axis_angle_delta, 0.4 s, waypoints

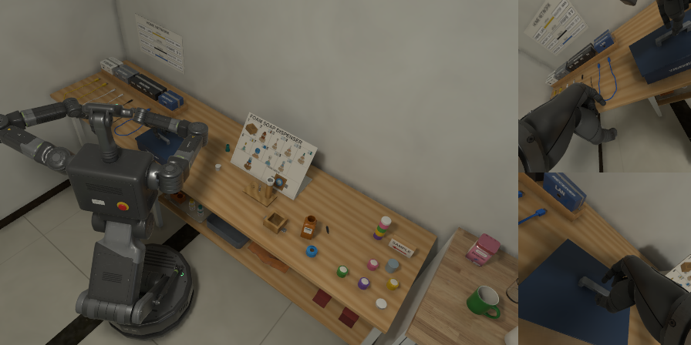R 514 -5 120, 0 -4 -100, 86 -51 2, 14, tips 15 27 124, 15 67 126, 6 45 72, -10 39 63, -21 39 57. L 436 293 174, 0 0 -100, -97 25 0, 34, tips 15 -13 125, 15 -81 125, 6 -44 74, -10 -41 66, -21 -39 60. Base. Camera -942 -637 1482, 69 4 -72, 14 -99 8

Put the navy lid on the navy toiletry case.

right position: -2.6 -3.9 4.9; rotation: -0.61 0.07 -0.79 0.1; gripper: 1.7; thumb: 0.0 -0.3 0.0; index: 0.0 0.3 0.0; middle: 0.0 -0.1 0.2; ring: 0.0 0.1 0.2; little: 0.0 0.0 0.2
left position: 0.0 0.0 0.0; rotation: 0.99 0.14 0.02 0.1; gripper: 3.4; thumb: 0.0 0.0 0.0; index: 0.0 0.0 0.0; middle: 0.0 0.0 -0.1; ring: 0.0 0.0 0.0; little: 0.0 0.0 0.0
base: 0.0 0.0 0.0
